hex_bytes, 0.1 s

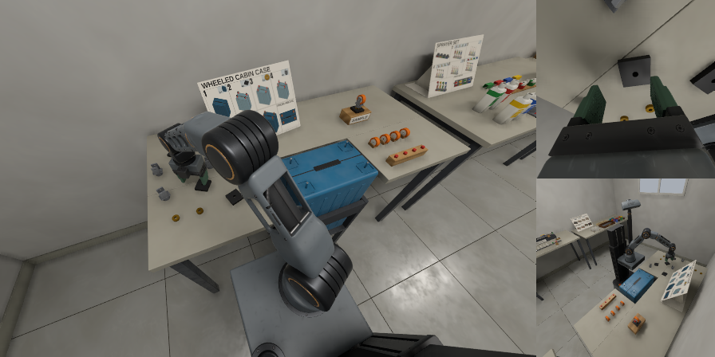R -273 557 436, 0 100 0, 99 0 -13, 70. Base. Head -22 52. Camera 612, 0 79 62, 100 0 0

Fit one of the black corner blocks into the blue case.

807800804800800800416800800800800800
